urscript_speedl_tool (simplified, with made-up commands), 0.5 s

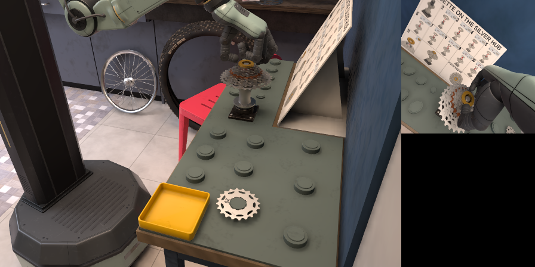R 105 386 851, 0 100 1, 96 0 -26, 23, tips 22 27 128, 22 86 130, 8 52 89, -13 48 80. Camera 530, -1 57 82, 100 3 0

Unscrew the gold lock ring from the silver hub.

speedl(in_tool([0.000, -0.003, 0.000, -0.01, 0.00, 1.39]), a=5)
rq_move(203)
set_thumb([0.000, 0.000, 0.000])
set_index([0.000, 0.000, 0.000])
set_middle([0.000, 0.000, 0.000])
set_ring([0.000, 0.000, 0.000])
